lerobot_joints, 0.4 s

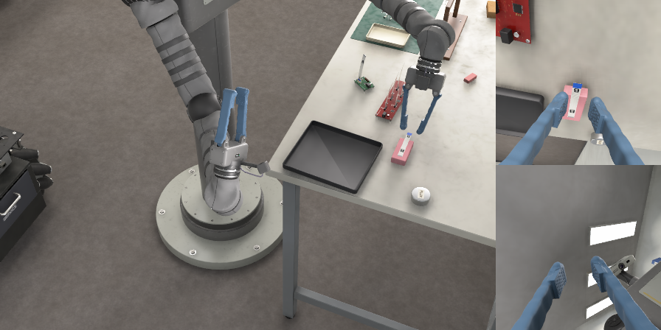R joints 35 1 42 69 -95 147 -13, 476 -357 1154, -23 48 85, -8 86 -51, 36. L joints 62 20 -53 57 -133 91 -75, 703 101 857, 13 -45 -88, 96 29 0, 30. Camera 1344 -1219 2217, -48 49 -73, 74 67 -4
{"right_j1.pos": 35.3, "right_j2.pos": 1.5, "right_j3.pos": 42.2, "right_j4.pos": 69.3, "right_j5.pos": -95.1, "right_j6.pos": 146.8, "right_j7.pos": -12.9, "right_grip.pos": 29, "left_j1.pos": 61.9, "left_j2.pos": 19.6, "left_j3.pos": -53.5, "left_j4.pos": 56.6, "left_j5.pos": -132.6, "left_j6.pos": 90.6, "left_j7.pos": -74.7, "left_grip.pos": 24}

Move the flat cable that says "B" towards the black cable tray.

{"right_j1.pos": 35.3, "right_j2.pos": 1.4, "right_j3.pos": 42.2, "right_j4.pos": 69.3, "right_j5.pos": -95.1, "right_j6.pos": 146.8, "right_j7.pos": -12.9, "right_grip.pos": 29, "left_j1.pos": 59.2, "left_j2.pos": 18.9, "left_j3.pos": -51.9, "left_j4.pos": 55.6, "left_j5.pos": -133.8, "left_j6.pos": 89.0, "left_j7.pos": -76.4, "left_grip.pos": 24}
